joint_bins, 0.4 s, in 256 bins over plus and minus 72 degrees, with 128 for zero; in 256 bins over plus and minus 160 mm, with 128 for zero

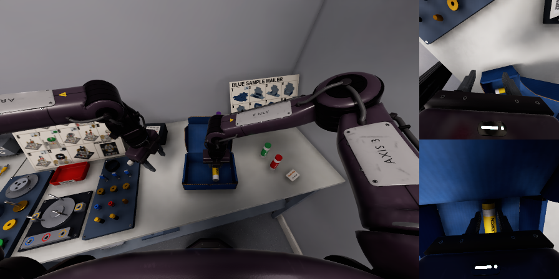R joints 101 10 -123 94 -57 1 -8, 482 -26 34, 13 0 -99, 2 -100 0, 36. L joints 122 55 -123 119 -67 17 43, 425 203 162, 0 -17 -99, 95 -32 5, 60. Torso joints 765. Base. Head 0 49. Camera 135 2 622, 66 0 -76, 0 -100 0

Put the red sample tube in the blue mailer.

144 141 135 146 117 132 136 131 127 128 128 128 129 127 128 140 130 128 128 128 128 128
